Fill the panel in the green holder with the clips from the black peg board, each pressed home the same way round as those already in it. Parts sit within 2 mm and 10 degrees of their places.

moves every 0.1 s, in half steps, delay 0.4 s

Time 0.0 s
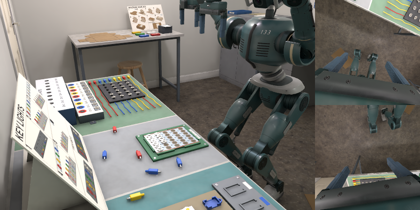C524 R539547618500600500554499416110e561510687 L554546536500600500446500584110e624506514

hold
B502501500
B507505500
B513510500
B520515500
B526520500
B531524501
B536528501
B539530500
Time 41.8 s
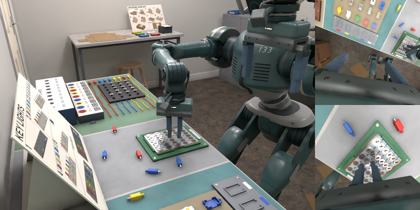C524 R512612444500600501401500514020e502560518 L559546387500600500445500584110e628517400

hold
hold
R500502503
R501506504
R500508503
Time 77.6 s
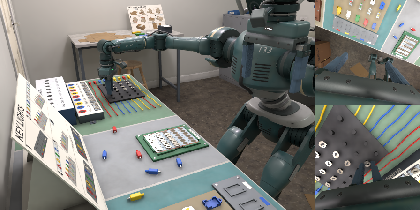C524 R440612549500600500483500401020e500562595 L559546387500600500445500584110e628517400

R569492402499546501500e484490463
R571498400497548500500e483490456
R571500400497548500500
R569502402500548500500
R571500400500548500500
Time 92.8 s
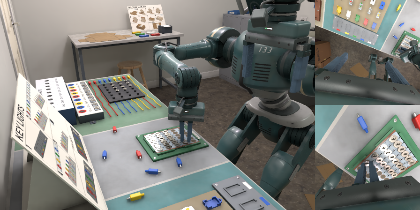C524 R520615443500600500401500514011e503561516 L559546387500600500445500584110e628517400

hold
hold
hold
hold
hold
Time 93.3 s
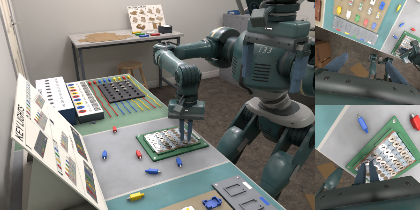C524 R520613443500600500401500514021e504560516 L559546387500600500445500584110e628517400

R501506501500510500500
R503512500500520500500
R503514500500516500500
R500510500
R500506500
R500504500
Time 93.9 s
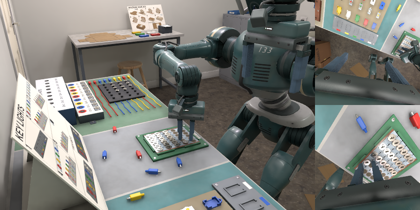C524 R521614443500600500402500520024e503560516 L559546387500600500445500584110e628517400

hold
hold
R500500500500500500476
hold
hold
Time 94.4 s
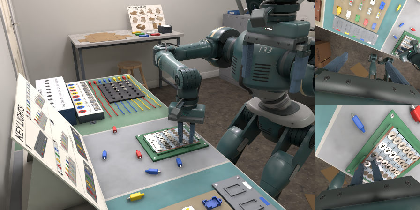C524 R521616443500600500403500524024e503561516 L559546387500600500445500584110e628517400

hold
R500498500
R500494500
R500490500
R500490500
R500494500
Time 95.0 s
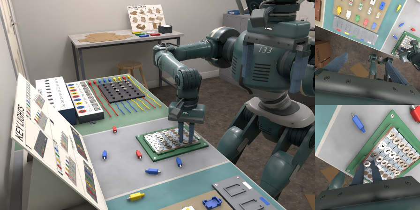C524 R521616443500600500403500524020e503561516 L559546387500600500445500584110e628517400

R500500500
R500504500
hold
hold
hold
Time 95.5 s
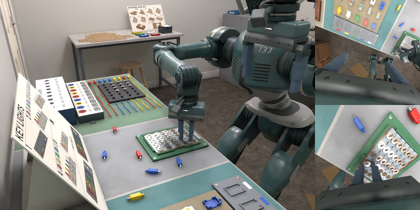C524 R521614443500600500403500524020e504560516 L559546387500600500445500584110e628517400

R500504500500486500500
R499508499500476500500
R497510500500484500500
R500508500500494500500
hold
R500500500500500500510
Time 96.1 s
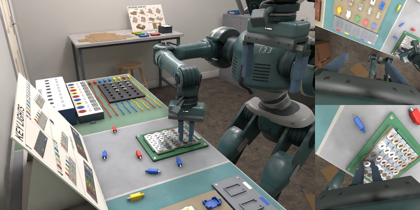C524 R521615443500600500402500520020e504561516 L559546387500600500445500584110e628517400

R500502500500500500504
hold
hold
R500500500
R500494500
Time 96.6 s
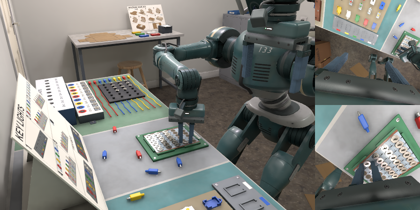C524 R521616443500600500401500513023e503562516 L559546387500600500445500584110e628517400

R500488500
R500490500
R500496500
hold
R500500500500500500487
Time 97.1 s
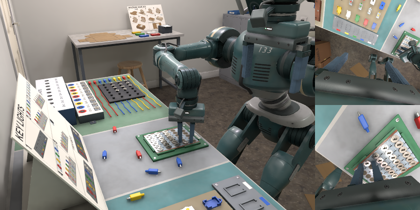C524 R521615443500600500401500513024e503561516 L559546387500600500445500584110e628517400

hold
hold
hold
R500504500
R500510500
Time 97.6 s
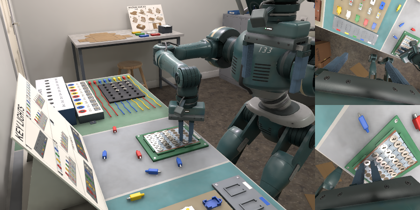C524 R521614443500600500401500513014e503561516 L559546387500600500445500584110e628517400

R500516500
R500524500
R500528500
R500528500
hold
hold
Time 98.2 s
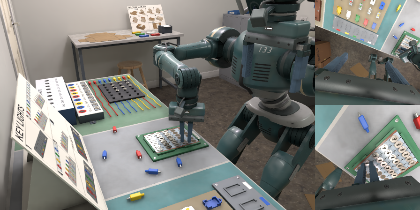C524 R521615443500600500401500513011e503561516 L559546387500600500445500584110e628517400

hold
R500506500
R497484503501500499515
R492470515500502500500
R485464534500506500500
R470468559500512500500
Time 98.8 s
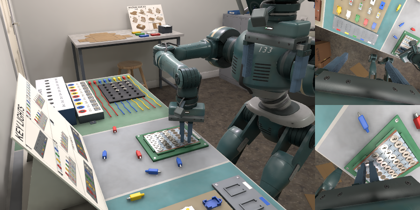C524 R521615443500600500401500513011e503561516 L559546387500600500445500584110e628517400

R457474582500514500500
R448480599500516500500
R445486607500518500500
R444494610501518499500
R442498613501518499500
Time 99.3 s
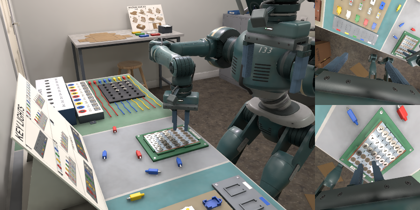C524 R514607455500600500402500520026e497557528 L559546387500600500445500584110e628517400

R443500612501516499500
R444500610503516500500
R444500610501518501500e514496611
R443500612500518500500
R443500612501516499500
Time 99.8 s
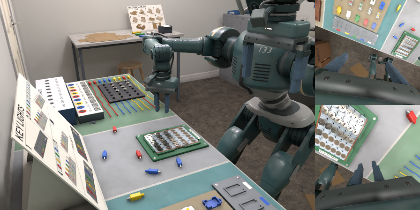C524 R500605483500600499406500535026e491558554 L559546387500600500445500584110e628517400

R444502610501516499500
R443502612501518501500
R443500612501518501500
R443500609501516499500
R444502610501516499500
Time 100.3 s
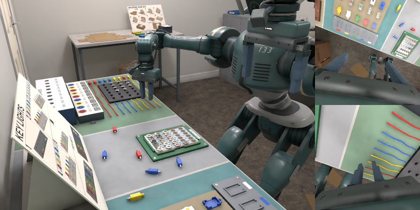C524 R484605514500600500413501549026e495559585 L559546387500600500445500584110e628517400

R444506610501518501500
R444510610501518501500
R447514602500516500500
R455516589500516500500
R468516563501512501500
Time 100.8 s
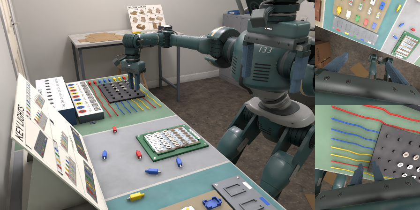C524 R468606544500600500422501563026e507561606 L559546387500600500445500584110e628517400

R482516536501508501500
R492514515
R497512506500502500500
R500506500
hold
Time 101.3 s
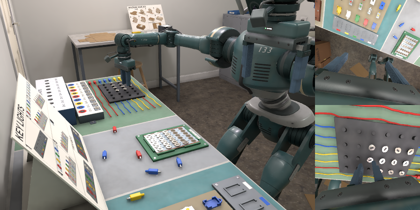C524 R457610567500600500432500573026e514563614 L559546387500600500445500584110e628517400

hold
hold
R499512499
R499522499
R499520499
R500510500
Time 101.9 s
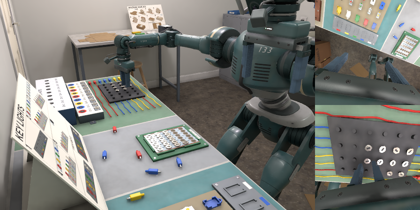C524 R456612569500600500433500574026e515563615 L559546387500600500445500584110e628517400

R500506500
R500504500500500500474
hold
hold
hold
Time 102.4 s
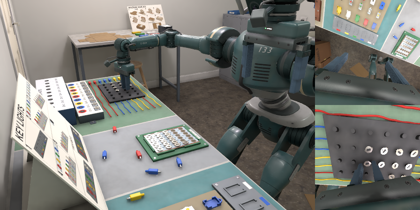C524 R456615568500600500433500574026e515563615 L559546387500600500445500584110e628517400

R500498500
R500490500
R502480496
R508474485500498500500
R518472467500494500500
